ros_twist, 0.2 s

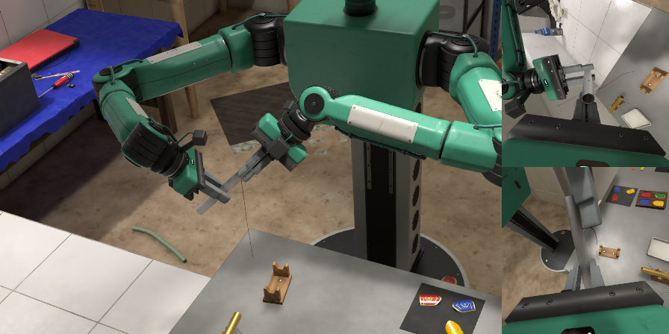R 563 -124 227, -40 52 -76, 83 55 -7, 17. L 558 -65 288, 47 -62 -63, -9 67 -73, 2. Camera 1620 599 1210, -69 -42 -59, -45 89 -11

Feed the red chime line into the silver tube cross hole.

right_twist: {linear: {x: 0.000, y: 0.000, z: 0.000}, angular: {x: 0.00, y: 0.00, z: 0.00}}
right_gripper: {position: 0.000}
left_twist: {linear: {x: -0.007, y: -0.008, z: -0.006}, angular: {x: -0.04, y: 0.15, z: -0.18}}
left_gripper: {position: 0.005}
